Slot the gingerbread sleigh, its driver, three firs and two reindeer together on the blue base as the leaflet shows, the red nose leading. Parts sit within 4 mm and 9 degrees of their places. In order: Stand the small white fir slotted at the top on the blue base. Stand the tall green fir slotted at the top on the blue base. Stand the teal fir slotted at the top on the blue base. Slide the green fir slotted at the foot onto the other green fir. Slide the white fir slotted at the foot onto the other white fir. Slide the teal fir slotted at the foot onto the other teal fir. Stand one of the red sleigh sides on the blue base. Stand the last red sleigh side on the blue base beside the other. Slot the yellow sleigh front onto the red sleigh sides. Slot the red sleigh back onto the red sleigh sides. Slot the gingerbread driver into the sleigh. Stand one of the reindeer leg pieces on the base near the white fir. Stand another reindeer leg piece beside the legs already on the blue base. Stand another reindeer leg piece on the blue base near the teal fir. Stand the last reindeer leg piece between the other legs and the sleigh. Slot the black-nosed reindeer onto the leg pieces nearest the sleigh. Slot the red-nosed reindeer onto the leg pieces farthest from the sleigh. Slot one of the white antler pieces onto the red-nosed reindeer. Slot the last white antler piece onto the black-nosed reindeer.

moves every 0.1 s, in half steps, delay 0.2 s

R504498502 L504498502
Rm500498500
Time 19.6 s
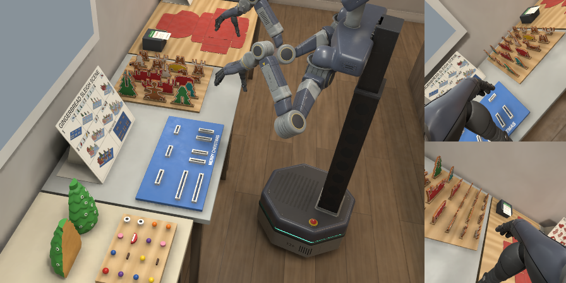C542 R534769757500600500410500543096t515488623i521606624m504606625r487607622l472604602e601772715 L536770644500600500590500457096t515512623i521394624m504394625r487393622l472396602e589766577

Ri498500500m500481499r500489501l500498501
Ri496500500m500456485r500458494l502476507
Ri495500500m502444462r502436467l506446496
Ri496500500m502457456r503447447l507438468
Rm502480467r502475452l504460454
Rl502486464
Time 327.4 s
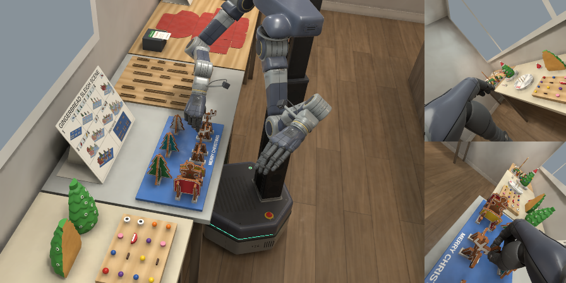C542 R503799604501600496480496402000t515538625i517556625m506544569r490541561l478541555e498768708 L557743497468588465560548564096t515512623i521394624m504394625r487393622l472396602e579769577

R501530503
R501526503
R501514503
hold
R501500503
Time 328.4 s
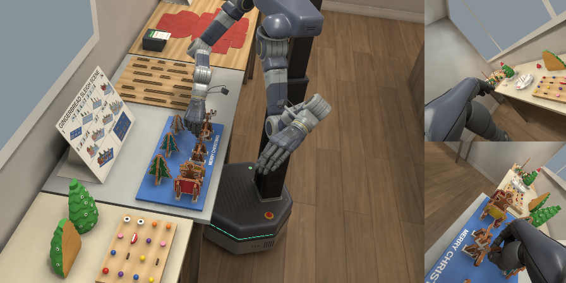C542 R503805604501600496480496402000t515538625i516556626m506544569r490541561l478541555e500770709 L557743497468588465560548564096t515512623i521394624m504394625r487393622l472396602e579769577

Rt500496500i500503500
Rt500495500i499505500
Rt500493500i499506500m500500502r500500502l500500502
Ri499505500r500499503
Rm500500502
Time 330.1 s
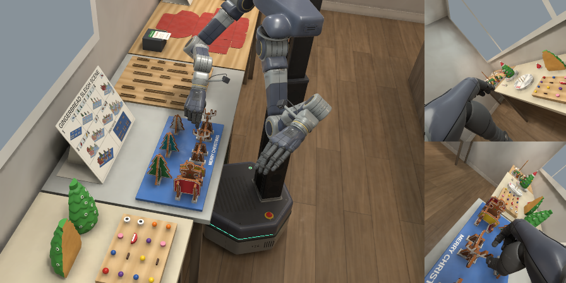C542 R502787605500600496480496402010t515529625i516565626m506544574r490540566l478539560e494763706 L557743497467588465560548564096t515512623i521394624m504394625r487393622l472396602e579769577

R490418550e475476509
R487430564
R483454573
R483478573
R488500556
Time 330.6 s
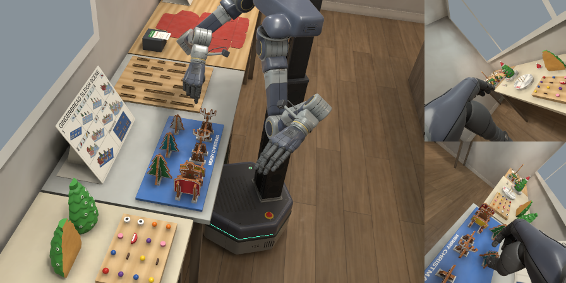C542 R500765618500600496480496402010t515529625i516565626m506544574r490540566l479539560e488758711 L557743497467588465560548564096t515512623i521394624m504394625r487393622l472396602e579769577

R494510532
R500510515
hold
hold
hold
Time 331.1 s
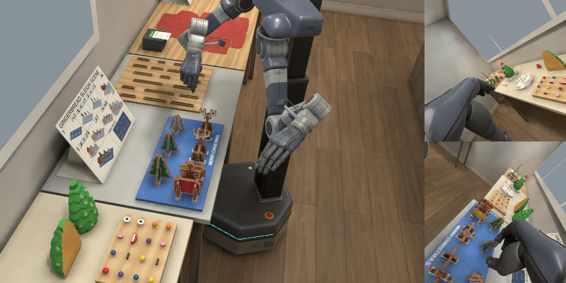C542 R497765628501600496480496402010t515529625i516565626m506544574r490540566l479539560e490762717 L557743497467588465560548564096t515512623i521394624m504394625r487393622l472396602e579769576

hold
hold
hold
hold
hold
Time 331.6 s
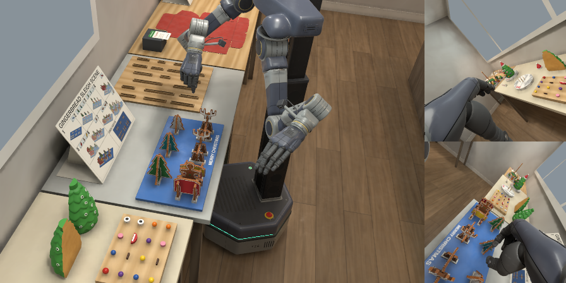C542 R497765628501600496480496402010t515529625i516565626m506544574r490540566l479539560e490762717 L557743497468588465560548564096t515512623i521394624m504394625r487393622l472396602e579769577

hold
hold
hold
hold
hold
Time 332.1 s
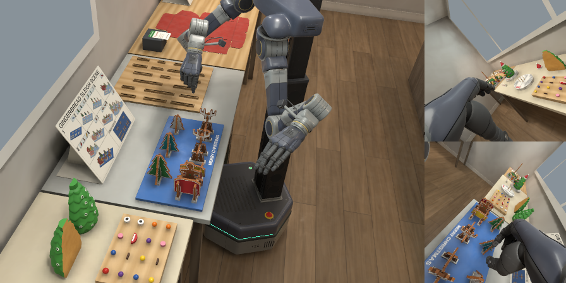C542 R497765628501600496480496402010t515529625i516565626m506544574r490540566l479539560e490762717 L557743497468588465560548564096t515512623i521394624m504394625r487393622l472396602e579769577

done
